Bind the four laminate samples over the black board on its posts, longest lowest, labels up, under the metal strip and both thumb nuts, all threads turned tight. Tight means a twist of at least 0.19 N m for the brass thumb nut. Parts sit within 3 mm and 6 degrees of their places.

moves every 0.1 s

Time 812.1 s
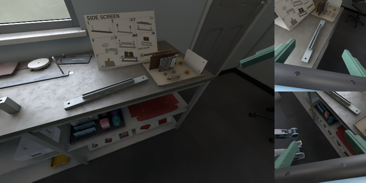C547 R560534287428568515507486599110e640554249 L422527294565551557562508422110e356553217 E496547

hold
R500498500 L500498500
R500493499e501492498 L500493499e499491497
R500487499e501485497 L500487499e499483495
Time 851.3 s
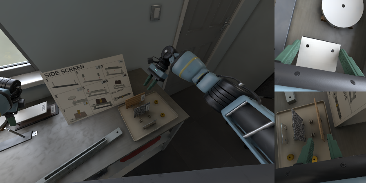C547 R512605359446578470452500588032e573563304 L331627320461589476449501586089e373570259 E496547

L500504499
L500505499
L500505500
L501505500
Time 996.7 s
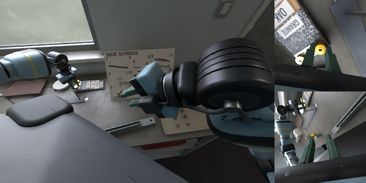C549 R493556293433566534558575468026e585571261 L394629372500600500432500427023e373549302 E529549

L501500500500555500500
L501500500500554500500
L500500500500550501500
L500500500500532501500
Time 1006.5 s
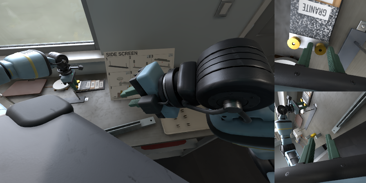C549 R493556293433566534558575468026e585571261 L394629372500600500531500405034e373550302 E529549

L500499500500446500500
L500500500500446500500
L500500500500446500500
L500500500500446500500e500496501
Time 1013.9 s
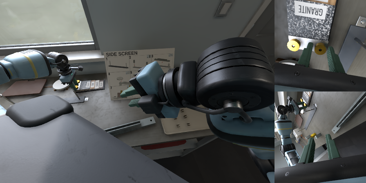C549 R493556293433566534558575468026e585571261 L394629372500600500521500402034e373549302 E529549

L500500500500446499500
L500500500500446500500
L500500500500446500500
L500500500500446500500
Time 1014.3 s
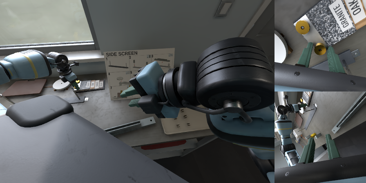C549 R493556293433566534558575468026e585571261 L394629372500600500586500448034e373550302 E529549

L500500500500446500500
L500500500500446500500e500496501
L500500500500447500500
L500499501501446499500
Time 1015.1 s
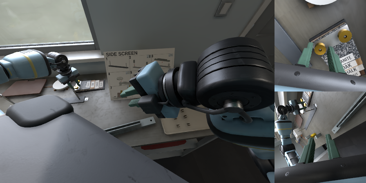C549 R493556293433566534558575468026e585571261 L393629372500600500547500588034e373549302 E529549

L500500500500446500500
L500500500500446500500
L500500500500446499500
L500500500500446499500
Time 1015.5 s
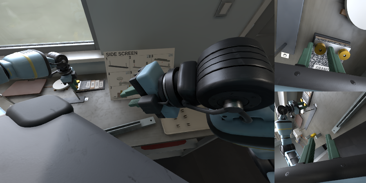C549 R493556293433566534558575468026e585571261 L393629372500600501467499595034e373549301 E529549

L500500500500446500500
L500500500500450500500
L500500500500469499500
L500500500
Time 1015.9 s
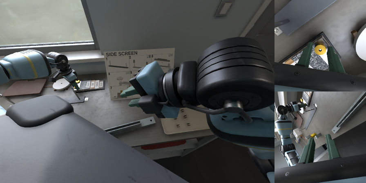C549 R493556293433566534558575468026e585571261 L393629372500600501421500561034e373549301 E529549

L500500500500498500500
L500500500500500500479
hold
hold
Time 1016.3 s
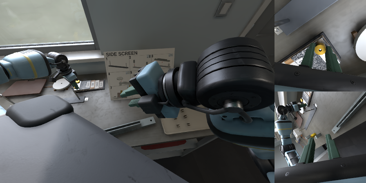C549 R493556293433566534558575468026e585571261 L394629372500600501421500561024e373549301 E529549

hold
L500500500500504500500
L500500500500522501500
L500500500500542501500
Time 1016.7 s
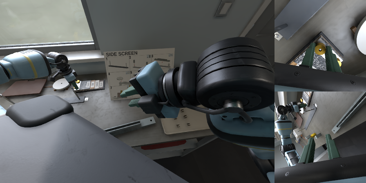C549 R493556293433566534558575468026e585571261 L394629372500600500437500578024e373549301 E529549

L500500500500551501500
L500500500500552501500
L500500500500553501500
L500500500500554500500
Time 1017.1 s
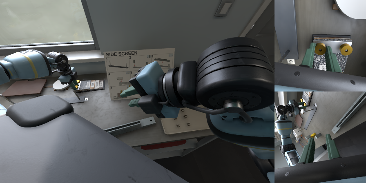C549 R493556293433566534558575468026e585571261 L394629372500600500511500599024e373549302 E529549

L500500500500553500500
L500501500500552500500e500496500
L500500500500553501500
L500500500501553501500
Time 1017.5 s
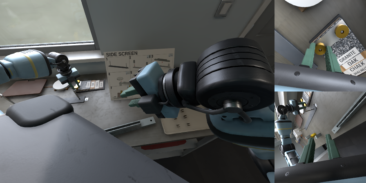C549 R493556293433566534558575468026e585571261 L394629372499600500579500561024e374549302 E529549

L500500500500553500500
L500500500500553500500
L500500500500554500500
L500500500500553500500
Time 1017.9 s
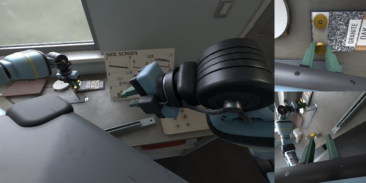C549 R493556293433566534558575468026e585571261 L394629372500600500599500486024e373549302 E529549

L500500500500553501500
L500500500500553501500
L500500500500553500500
L500500500500552500500
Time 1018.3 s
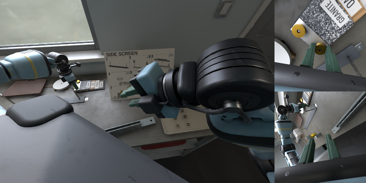C549 R493556293433566534558575468026e585571261 L394629372500600500559500420023e373549302 E529549

L500500500500544500500
L500500500500536500500
L500500500500532500500
L500500500500531500500
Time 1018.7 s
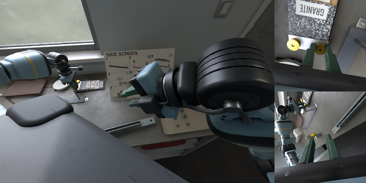C549 R493556293433566534558575468026e585571261 L394629372500600500509500400023e373549302 E529549

L500500500500531501500
L500500500500531501500
L500500500500531500500
L500500500500531500500
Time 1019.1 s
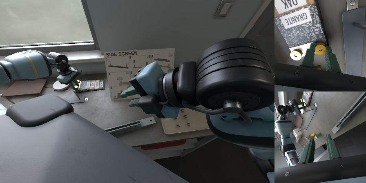C549 R493556293433566534558575468026e585571261 L394629372500600500463500407023e373550302 E529549

L500500500500531500500
L500500500500531500500
L500500500500531500500
L500500500500531501500
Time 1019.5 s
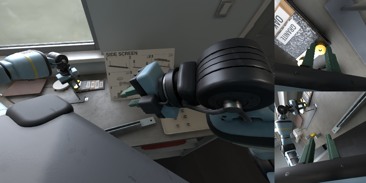C549 R493556293433566534558575468026e585571261 L394629372500600500425500434023e373550302 E529549

L500500500501531501500
L500500500500529500500
L500500500500518500500
hold
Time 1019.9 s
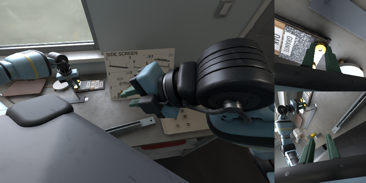C549 R493556293433566534558575468026e585571261 L394629372500600500407500463023e373550302 E529549

L500500500500501500500
hold
L500500500500501500511
hold
L500500500500500500500
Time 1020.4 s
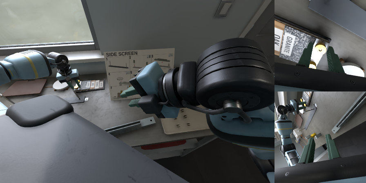C549 R493556293433566534558575468026e585571261 L394629372500600500407500464034e373550302 E529549

hold
L500500500500496500500
L500500500500477500500
L500500500500457500500
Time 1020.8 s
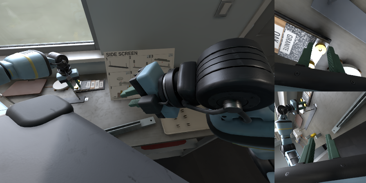C549 R493556293433566534558575468026e585571261 L394629372500600500413500450034e373550302 E529549

L500500500500448500500
L500500500500446499500
L500500500500446499500
L500500500500445500500
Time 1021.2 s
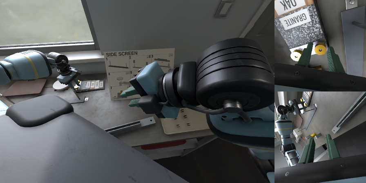C549 R493556293433566534558575468026e585571261 L394629372500600500475500403034e373550302 E529549

L500500500500445500500
L500500500500446500500
L500500500500446500500
L500500500500449499500
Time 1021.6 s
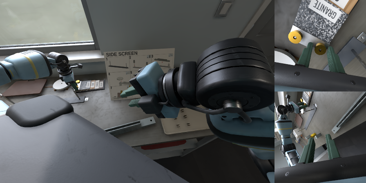C549 R493556293433566534558575468026e585571261 L394629372499600500554500416034e373550302 E529549

L500500500500469499500
L500500500500489500500
L500500500
L500500500500500500479
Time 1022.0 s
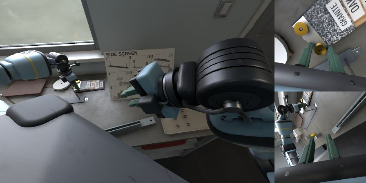C549 R493556293433566534558575468026e585571261 L394629372500600500576500434034e373551302 E529549

hold
hold
hold
L500500500500502500500
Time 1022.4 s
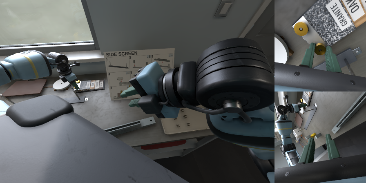C549 R493556293433566534558575468026e585571261 L394629372500600500576500435024e373550302 E529549

L500500500500513501500
L500500500500524501500
L500500500500530500500
L500500500501529500500
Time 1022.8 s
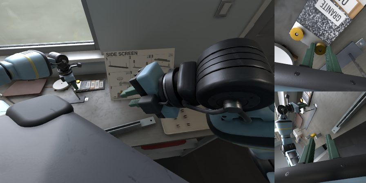C549 R493556293433566534558575468026e585571261 L394629372500600500553500415024e373551302 E529549

L500500500501522500500
L500500500500493500500
hold
hold
